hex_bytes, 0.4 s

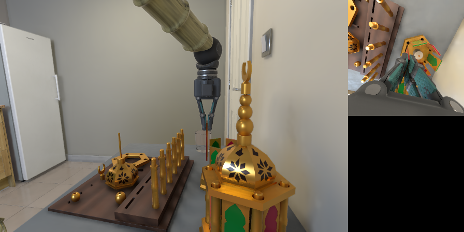R 106 125 593, -1 100 0, 98 1 -19, 4. Base. Camera 334, 0 16 99, 100 3 0

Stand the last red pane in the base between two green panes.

8048049E8800800800FFF800800800
